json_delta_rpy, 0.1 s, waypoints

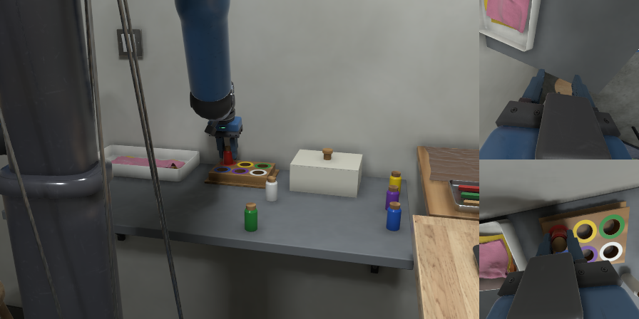R 629 -186 865, 25 -4 -97, -17 -99 0, 31. L 452 272 953, 20 -3 -98, -98 -1 -20, 56. Base. Camera -855 -387 1360, 94 11 -33, 11 -99 -1

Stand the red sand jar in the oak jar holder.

{"right": {"position": {"x": -0.4, "y": 0.0, "z": -5.1}, "grip": 0.22}, "left": {"position": {"x": 0.7, "y": -0.4, "z": 0.0}}, "base": {"forward": 0.1, "left": 0.1, "turn_left": 0.0}}
